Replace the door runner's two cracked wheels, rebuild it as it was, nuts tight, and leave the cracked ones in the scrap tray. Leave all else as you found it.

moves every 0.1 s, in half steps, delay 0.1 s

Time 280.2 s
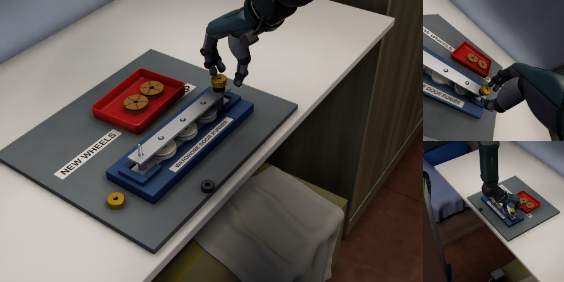C540 R501635453498600503430496572034t516522625i524571625m506571625e531495427

R470494538m501500500
R492510501500498500500
R501514476502496500500
R496508469502494500500m500499500
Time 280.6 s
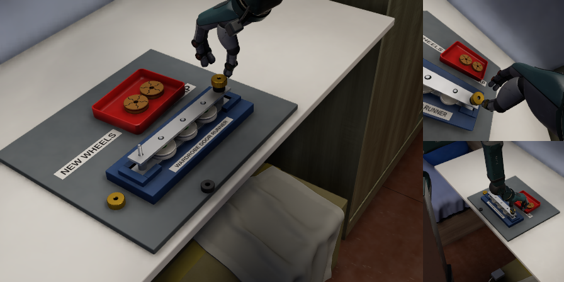C540 R496635458498600503430497572033t514524624i524571625m507572626e531496428

R486504468500494500500
R480502467500492500500
R493494449500492500500t506500500
R511488435500492500500t506501500
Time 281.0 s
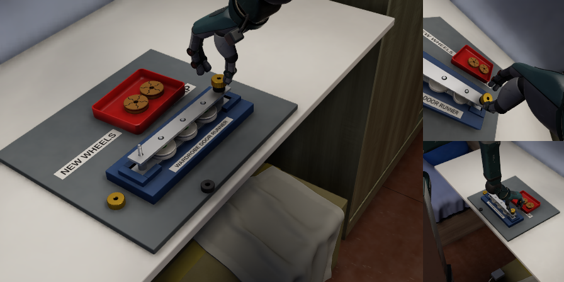C540 R494635452498600503427497568036t512521624i524571625m507571626e529496425

R516498458t503501500
R509512495500502502500t500501500
R511516524500506500500t499501500
R519512535498510500500
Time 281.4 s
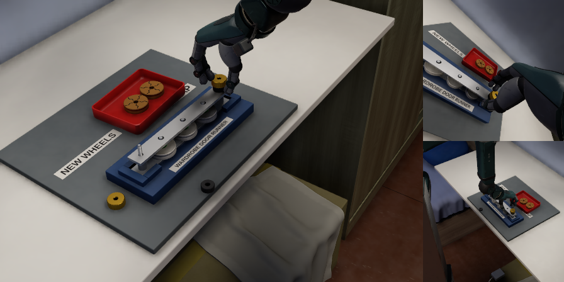C540 R496634446497600503426495567033t516522624i524571625m507569624e527495423

R529510534498510498500t499500500m499502501
R529506536498510498500m499504502
R499496550498508498500m499507503
R469488562m500504502
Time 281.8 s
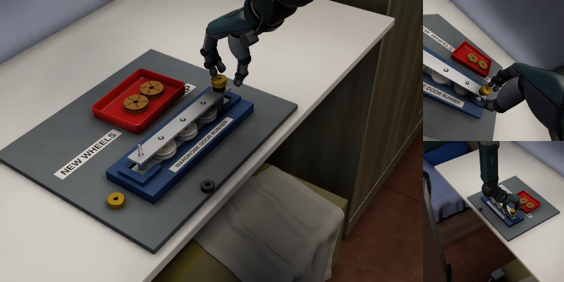C540 R501635453498600503430496572034t515522624i524571625m506570625e530496427

R470494538m500501500
R492510503m500499500
R501514476500496500500m500498499
R497508467502494500500
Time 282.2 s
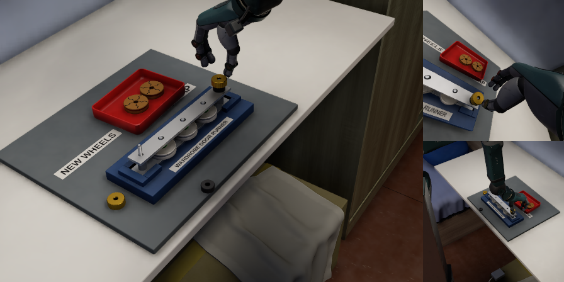C540 R496635459498600502431497572034t515523624i524571625m506572626e531496428

R486504468500492500500
R480502467500492500500
R493494451500492500500t506500500
R511486433500492502500t507501500
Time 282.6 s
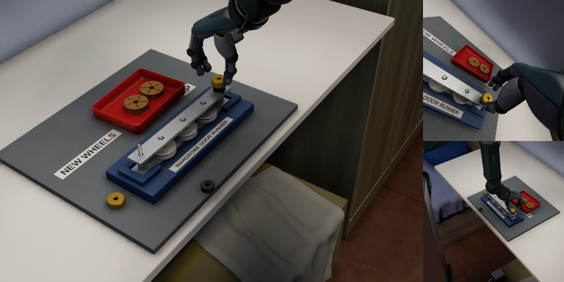C540 R494635452498600502427497568036t512521624i524571625m506571625e529496426

R515486450t503501500
R507492477t500501500
Rt498500500
hold
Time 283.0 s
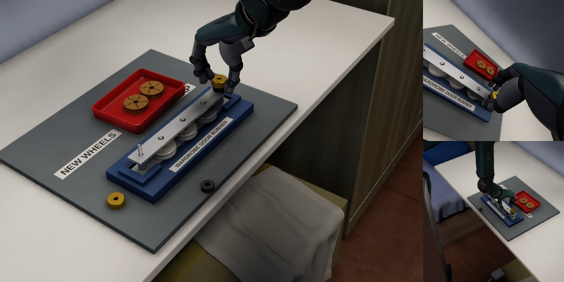C540 R496633444497600502425496566034t516522624i524571625m506571625e527493422

Rt499500500
hold
R501506504
R500518514
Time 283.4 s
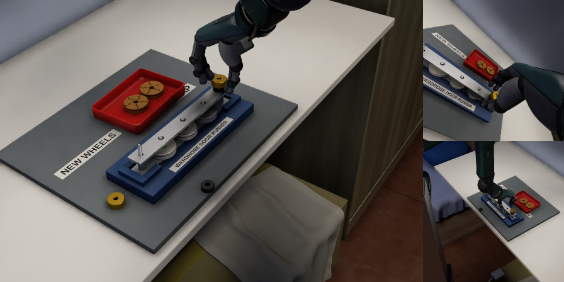C540 R496633444497600502425496566034t515522624i524571625m506571625e527494422

R505520523500504500500
R514512532500508500500m500501501
R526510534498510498500m500503502
R531508535498510498500
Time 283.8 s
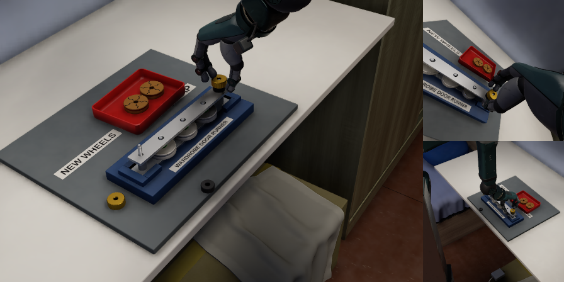C540 R497635449497600503427496569033t515522624i524571625m507568623e528496424

R516502543498510500500m500506503
R481490560m499507504
R468488554m500502501
R481502520m500499499
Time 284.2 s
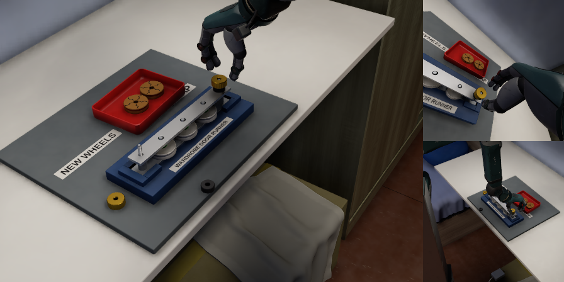C540 R497634459497600503431496572035t515522624i524571625m506573626e531496428

R498514486500496500500m500498499
R498510471502494500500
R492504469500494500500
R482504469500494500500
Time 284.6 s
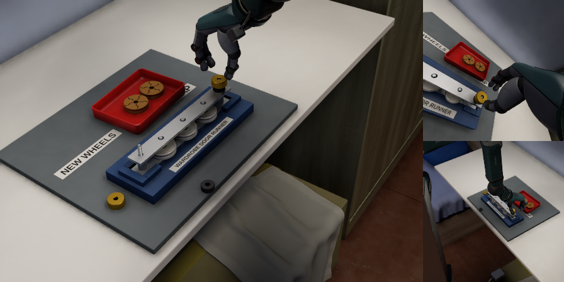C540 R496635457498600503429496571033t511523624i524571625m506571625e530497427

R483498477500494500500t506499501
R497486490500498500500t507501501
R510482516500506502500t507502501
R513488548500510502500t502501500
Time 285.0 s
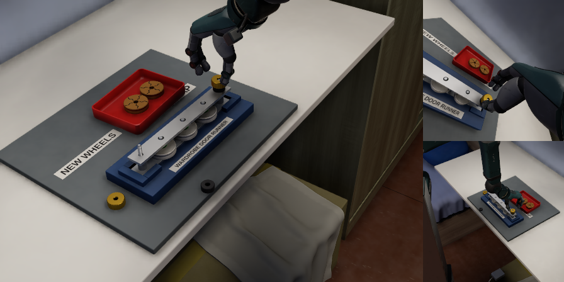C540 R494634453498600502428497569035t516521625i524571625m506571625e529495425

R509502548500508500500t499501500
R505518519
R502520486500498500500t498500500
R498512469500496500500
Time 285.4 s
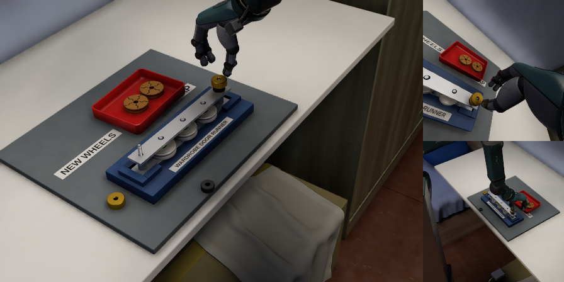C540 R496635459498600502431497572034t516523625i524571625m506571625e531496428

R493506467500494500500
R482506469500492500500
R485498478t505498500
R499486490t507500500
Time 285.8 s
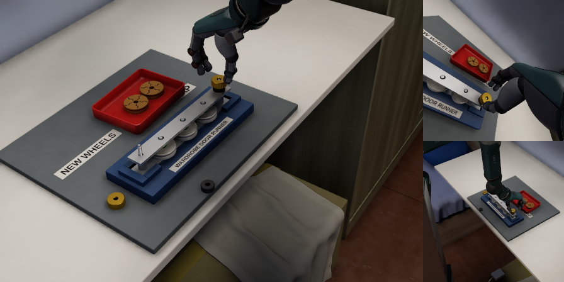C540 R494635454498600502427497569036t511521624i524571625m506571625e529497426

R510484516500506502500t506501500
R511490548500510502500t502501500
R507504548500508500500t499501500
R505516519t498501500
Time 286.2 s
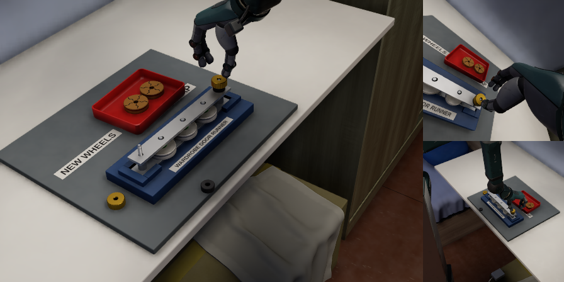C540 R496633459498600502431497572035t517522624i524571625m506571625e531495427

R502518486500498500500
R500512470502496500500
R495506467500494500500
R482504469500492500500t504498501
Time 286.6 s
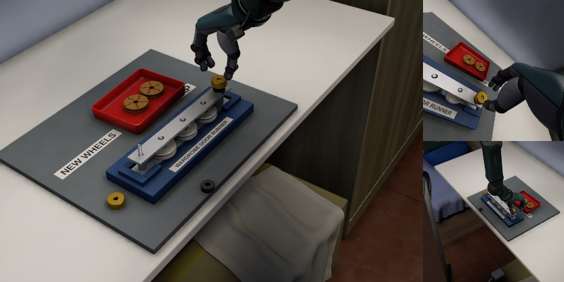C540 R496635456498600503429497570033t511523624i524571625m506571625e530497427

R483498479t505498501
R499486490t506500501
R510484516500506502500t507501500
R512490546500510502500t503501500
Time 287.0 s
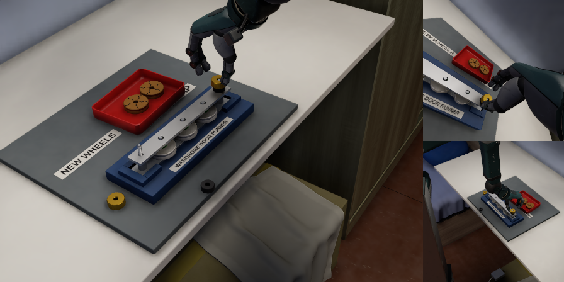C540 R495634453498600503428497569035t516521625i524571625m506571625e529495425

R507504548500508500500t499501500
R505516519
R504518488500498500500
R500512470500496500500
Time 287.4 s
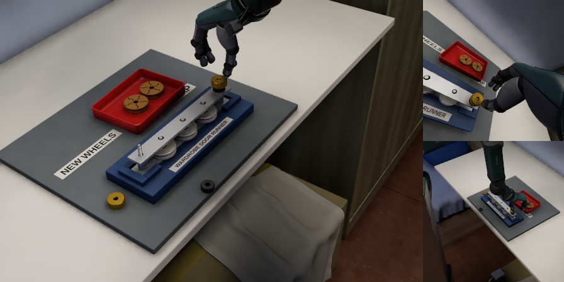C540 R496635459498600502431497572034t515522625i524571625m506571625e531496428

R493506467500494500500t501499500
R482506469500492500500t504497500
R485500478t507496501
R500488486t510496501
